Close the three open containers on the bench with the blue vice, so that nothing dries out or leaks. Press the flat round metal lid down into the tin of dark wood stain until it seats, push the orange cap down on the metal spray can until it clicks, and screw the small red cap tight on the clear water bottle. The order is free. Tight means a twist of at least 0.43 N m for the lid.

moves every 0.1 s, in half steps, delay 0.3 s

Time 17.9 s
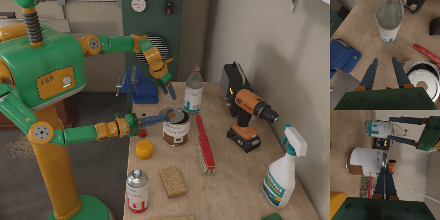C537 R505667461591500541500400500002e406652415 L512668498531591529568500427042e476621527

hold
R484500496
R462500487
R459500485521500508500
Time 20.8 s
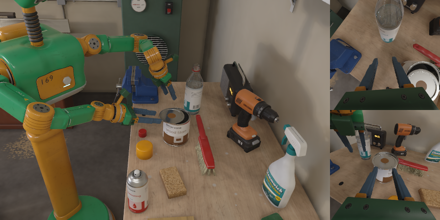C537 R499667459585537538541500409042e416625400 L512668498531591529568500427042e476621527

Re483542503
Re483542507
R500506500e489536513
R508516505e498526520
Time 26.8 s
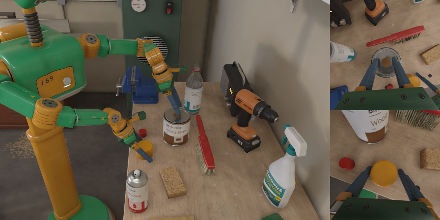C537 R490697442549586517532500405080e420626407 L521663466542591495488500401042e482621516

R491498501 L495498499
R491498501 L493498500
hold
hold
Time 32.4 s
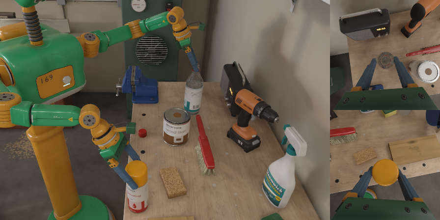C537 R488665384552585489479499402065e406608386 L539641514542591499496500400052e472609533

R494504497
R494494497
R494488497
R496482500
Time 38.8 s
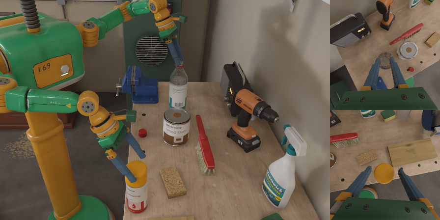C537 R487655383550586489479500402080e406597386 L515630498538591480453500412029e458594543

L427496448500538500500
L426496441500538500500
L432496431498536501500
L443496420498530501500
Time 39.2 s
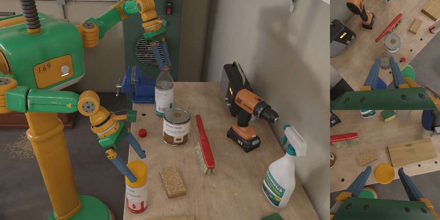C537 R487655383550586489479500402080e406597386 L500630487531591471430501428029e455594545

L459500406500524500500
L476502400498516501500
L489502395496510500500e592536400
L498504397e571526396
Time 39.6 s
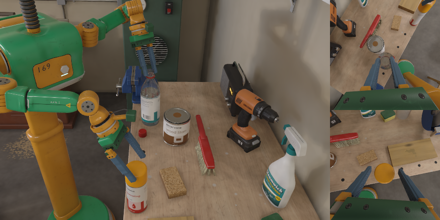C537 R487655383550586489479500402080e406597386 L490631469524591467418501443029e467596537

L499504399e553518392
L500504405
L500516426
L498532457
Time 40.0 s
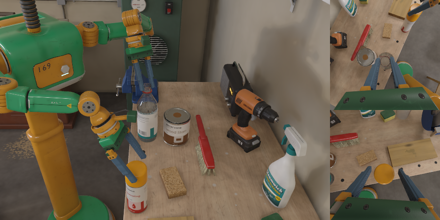C537 R488655383550586489479500402080e406596386 L490633446523591466416500446029e483603514

L497530483
L496520498
L497510502
L497506502
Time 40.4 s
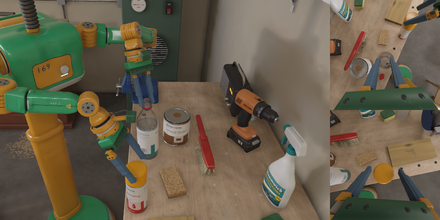C537 R487655383550586489479500402080e406596386 L491640438523591464416500446029e486606505

L496502500
hold
hold
hold
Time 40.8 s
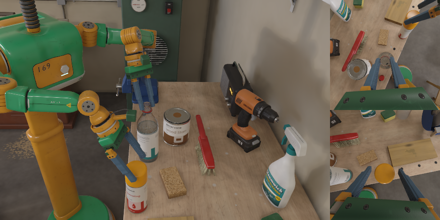C537 R487655383550586489479500402080e406596386 L491641438523590464416500446029e485607505

L496502500501500502527
L493500500
hold
L494492501
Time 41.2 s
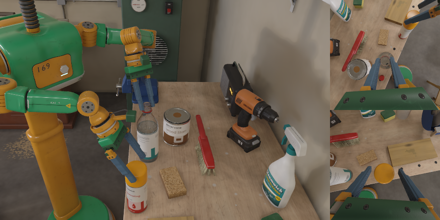C537 R487655383550586489479500402080e406596386 L491641438523591465416500446048e485607505

L493468504500496500500
R495494503 L489446509501492502500
R487472510501496497500 L477466516504482507500e504474484
R480454521500492493500 L466498525504472511500e501480495
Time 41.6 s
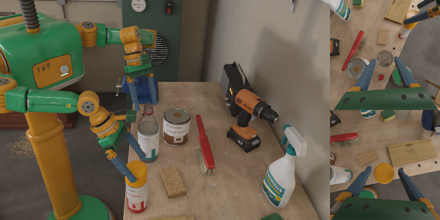C537 R487655383550586489479500402080e406596386 L490637438523591465417499444056e486606504

R480462537502484487500 L460516530504468511500e499486503
R482478552503476482500 L458524532505466513500e501490502
R484488560504474479500 L463528531505466513500e498486504
R485494562504472479500 L467532531506466515500e499492505
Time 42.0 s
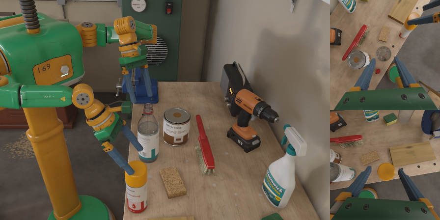C537 R485648388555583493485501401080e401593383 L484635443523593472429496430056e486601503

R486500559503472482500 L471536529506468515500e499504503
R484506560505472481500 L476542530505466513500e500510507
R484512560504472479500 L483548531505466513500
R483518561504472479500 L489556532505468513500
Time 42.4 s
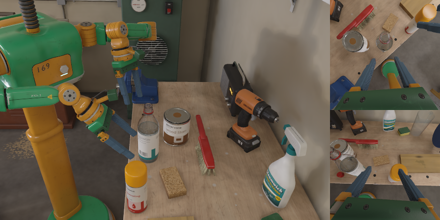C537 R482646401567574507506504400080e394595379 L477643450520596481449493414056e486600505

R481524562502472480500 L499564533507468512500
R480528561502474480500 L508570533507466512500
R482534560503474482500 L515576530505466513500
R482538560503474482500 L518582531505466513500
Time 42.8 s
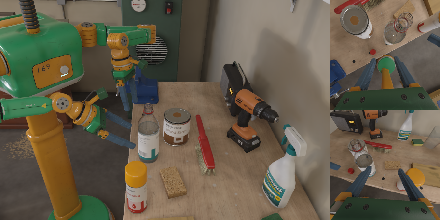C537 R479650414575562524528504404080e389602376 L476655457514598490474494404056e485605509

R482532552504476484500 L519582533504468511500
R484524540502482487500 L518580531503468510500
R489514525500488493500 L515570526505472509500
R494506510501494497500 L512554521504478507500
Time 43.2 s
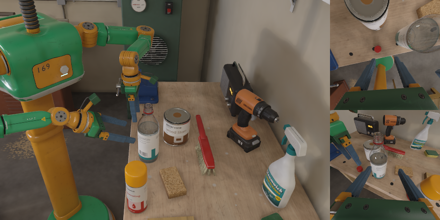C537 R475657427577550540546501411080e387613377 L480673463505600497500497400056e482610516

R497502502 L507532512502486503500
L502512503
L499502498
L497500499
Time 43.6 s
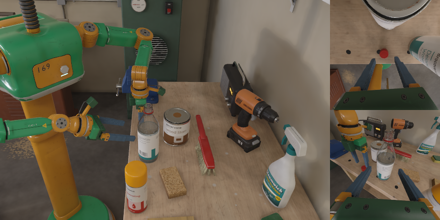C537 R475659430576547544550500414080e387616378 L483686468500600500517500402056e481613517

hold
hold
hold
hold
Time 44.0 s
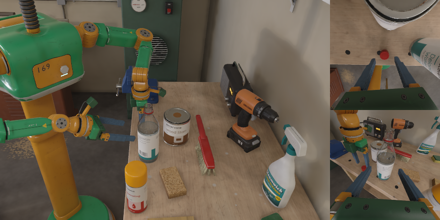C537 R474659430576547544550500414080e387615378 L483686468500600500517500402056e481613517

R498500501
L500500500
R498500501
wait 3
R517512513 L497526502
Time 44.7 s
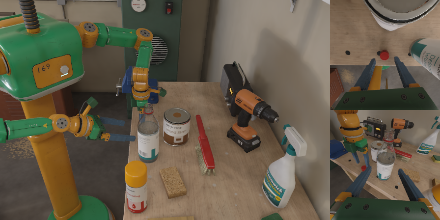C537 R475659430576547544550500414080e387616378 L484686468500600500518500402056e481613517

R538524524 L498554504
R543526526 L501554502
R538522522 L501540502
R523514512 L498522501
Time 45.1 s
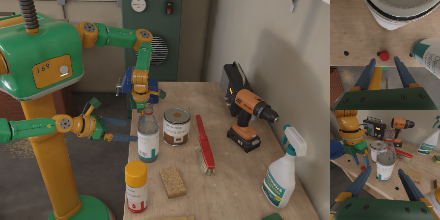C537 R479662433576547545551500414080e392618380 L483692468500600501517501402056e480616516

R505504504 L496508500
R496500500
hold
hold
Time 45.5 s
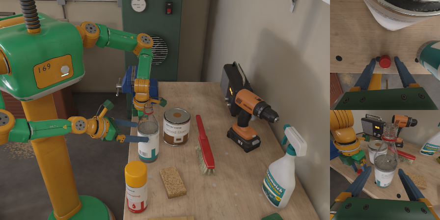C537 R485665436576547545551500414080e398620384 L484698469500600500517500402056e480618515

hold
L500500500500500500471
L497500499
hold
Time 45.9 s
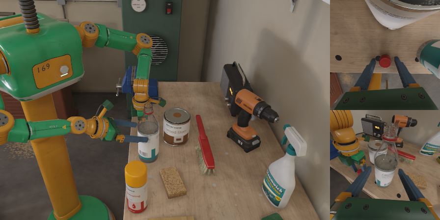C537 R485665436576547544550500414080e398620384 L484698469500600500517500402056e480618515

R497500499
hold
L497500499500500500491
R499500503 L498494501
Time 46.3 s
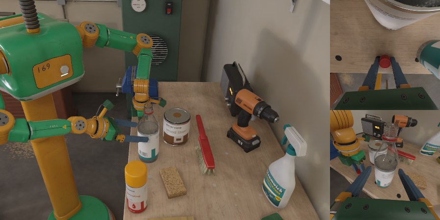C537 R485665435576547544550500414080e398620384 L484698469500600500517500402033e480618515

R519506512 L498468501
R539512523 L497442499
R544512528 L498434501
R538508524 L497440502
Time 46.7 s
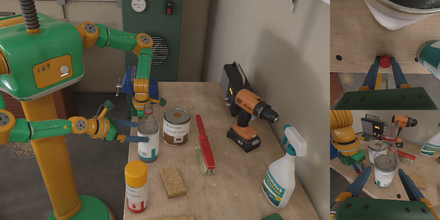C537 R488666437576547544551500414080e400620386 L484694469500600500517500402033e480617516

R520502514 L497464502
L496488500
L495498499500500500500
L496498498
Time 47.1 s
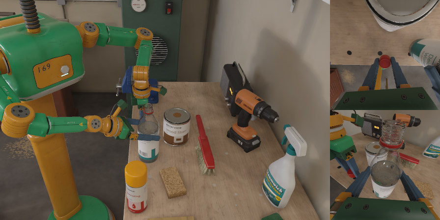C537 R496668442576548545551500414080e408620392 L484684469500600500517500402033e480613518

R496500500502500499483 L499494498500498500500
L499466491500494500500
R497500502500500500500 L501434481500488500500
L502416476500484500500
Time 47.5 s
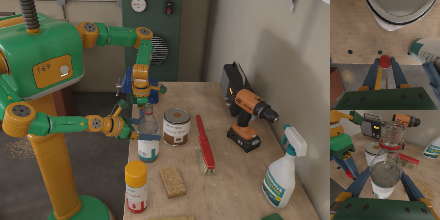C537 R495668441576547545550500414073e408620392 L484682468500600500519500402033e480612518

L503406473500482500500
L503400473500480500500
R497500502500500500495 L503400473500480500500
L502400471501480502500e517458453
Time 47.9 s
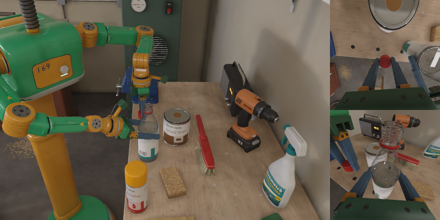C537 R495668441576547545550500414068e408620392 L485665463500600500529500404033e483609515

Re500496500 L503402470503480501500e511442452
L505404465502476499500e507436452
L504412460500472500500e499432447
L505438453500468500500e494440450
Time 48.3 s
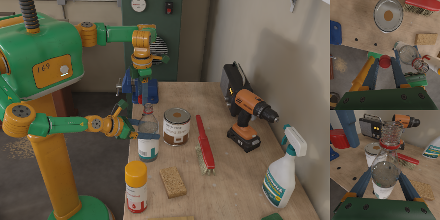C537 R496668441576547545550500414068e408620392 L486643457500600500542500409033e486599505

L506466448499464498500e491452452
L508492447499464498500e490466455
L508510447497464499500e493484456
L507518452496468498500e495496459
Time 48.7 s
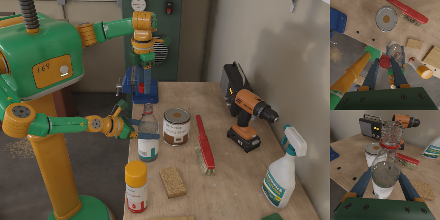C537 R496668441577547545550500414068e408620392 L487630445499600501565501424033e485587494

L506518459498468497500
L503510477499456498500
L499504494497448499500
L497502502497464499500
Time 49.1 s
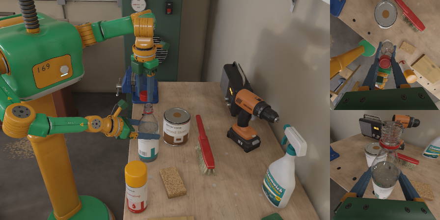C537 R496668441576547545550500414068e408621392 L489633436500600501580501440033e483584485

R497500502 L497500502500486500500
hold
hold
hold
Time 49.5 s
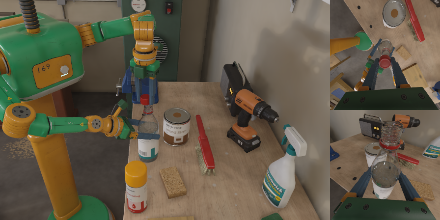C537 R495668441576547545550500414067e408620392 L489633435500600500593500463033e483584485

hold
hold
hold
L497500502
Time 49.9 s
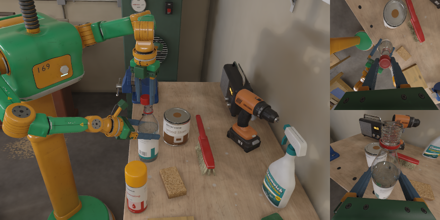C537 R495668441576547545550500414068e408620392 L489633435500600500593500463033e483584485

hold
L497500502
hold
hold
L505510509
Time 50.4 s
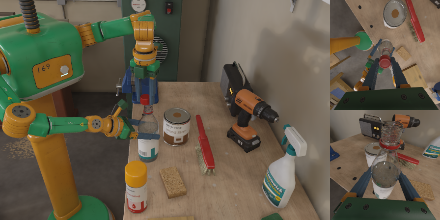C537 R495668441576547545550500414067e408620392 L489633435500600500593500463033e483584485

L512520516
L507520512
L499514505
L496510500
L496510500
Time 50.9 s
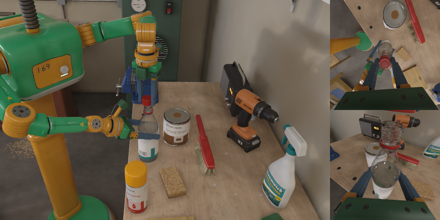C537 R496668441576547545550500414068e408620392 L491637438500600500593500463033e484586487

L497512502
L498512501
L498508501
hold
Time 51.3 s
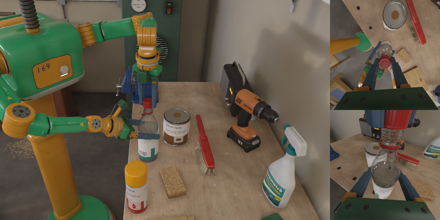C537 R495668441576547545550500414068e408620392 L491639438500600500593500463033e484587488

hold
hold
L496508500
L496516500500506500500
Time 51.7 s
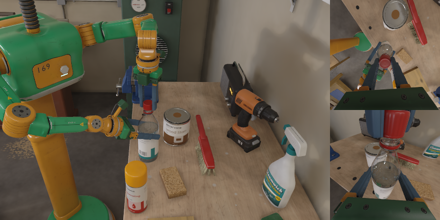C537 R495668441576547545550500414068e408620392 L491640438500600500593500463033e485588488

L497512502500542500500
L498510501500580500500
L500510500502598499500
L500510500502602499500
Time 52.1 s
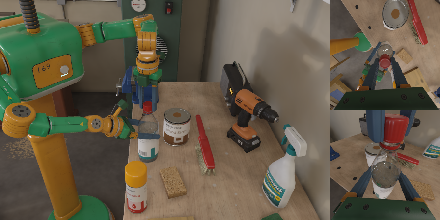C537 R495668441576547545551500414068e408620392 L491641438500600500591500458033e485589488

L500510500502602499500
L498510501502602499500
L498510501500602500500
L498510501500602500500
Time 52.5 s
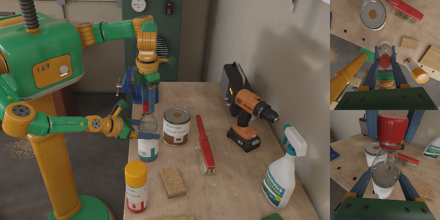C537 R495668441576547545550500414068e408620392 L491642437500600500539500408033e485590487

L497510499502602499500
L497510499502602499500
L497510499502600499500
L497510499500602500500
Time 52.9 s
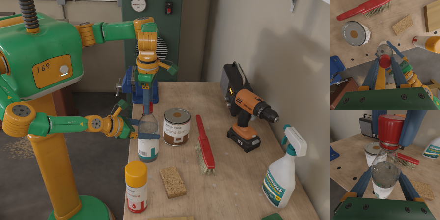C537 R495668441576547545550500414068e408620392 L491642437500600500465500407033e485591487

L497510499502602499500
L497510499502602499500e500500496
L497510499502602499500
L498510501500602500500
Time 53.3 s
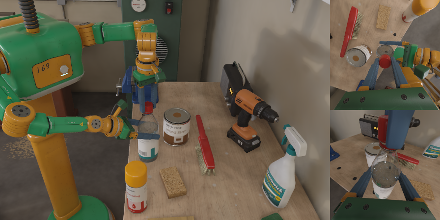C537 R495668441576547545550500414068e408620392 L491642437500600500406500466033e485592487

L498510501500602500500
L497510499502602499500
L496510500502602499500
L496510500502604499500
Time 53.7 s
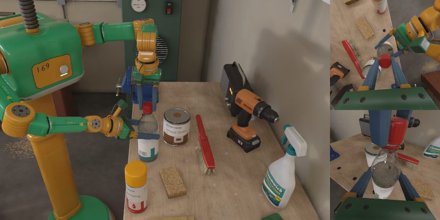C537 R495668441576547544550500414068e408620392 L491642437500600500405500531033e485592487

L498510501500602500500
L498510501500600500500
L498510501502602499500
L497510499502602499500
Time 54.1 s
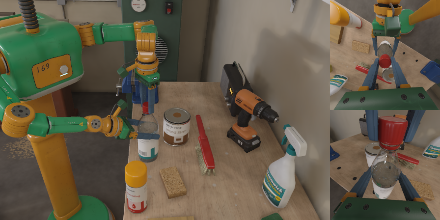C537 R495668441577547544550500414068e408620392 L491642437500600500454500589033e485593487

L498510501500600500500
L498510501500598500500
R495500503500496500505 L497508502502566499500
hold
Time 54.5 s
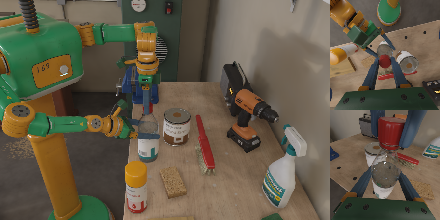C537 R495668441577547544549500413068e408621393 L491642437500600500526500597033e486594487

L501508502
R497500499498496501506
hold
hold
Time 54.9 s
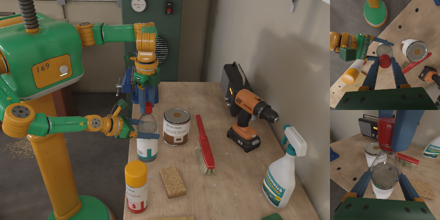C537 R495668442577547544549500413067e408621393 L490642437500600499558501581033e486594487

R497500499499498498500 L501512502502514499500
L501514502502524499500
L501514502502534499500
L501514502502538499500
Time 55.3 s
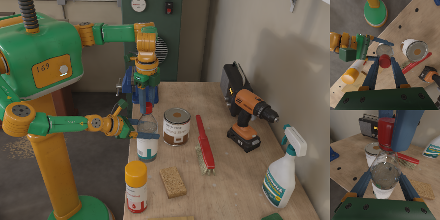C537 R495668442577547544550501413066e408621393 L490642437500600499559501581033e486594487

L502514503502526499500
hold
hold
R499500498498496501513 L499510503
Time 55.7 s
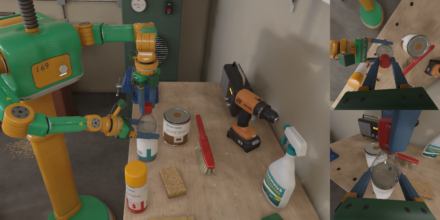C537 R495668442577546543549500413066e407622393 L490642437500600499574501568033e486595487

L499508503503504501500
L499506503503502501500
R494500501 L497504502502498499500
R472486488 L497504502
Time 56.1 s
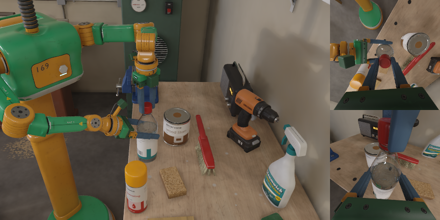C537 R495668441577547543549500413078e408621393 L490642437500600499575500566033e486595487

R447470473
R428462461e435486445
R424460457 L498498504502498499500
R425452458 L497478518500494500500e499480514
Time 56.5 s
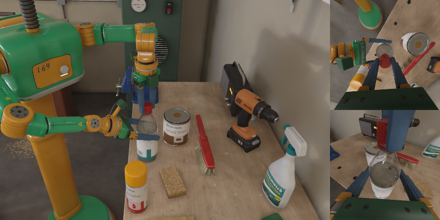C537 R490665438576547544550500413080e402619387 L490642437500600499575501566033e486594487

R430442464500498500500 L496458537502488499500e497464527
R439440475 L490462566502478499500e499476554
R450446483 L486476591500468500500
R473468493 L488488602501464502500
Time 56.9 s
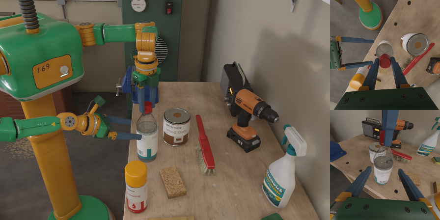C537 R476656429576547544550500413080e386611376 L491640439500600500572500569033e486591491

R491490501 L491492603503462501500
L497494597503462501500
L506496596501462502500
L517496592501464502500
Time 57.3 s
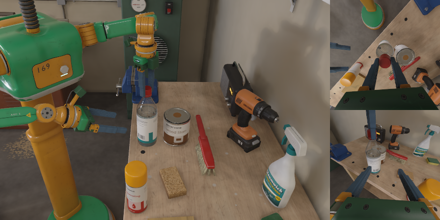C537 R468647426576547544550500414080e381603374 L489636459500600499554500584033e484592510

L532494586503464501500
L548494578503462498500
L561496573503462498500
L569496566502464499500
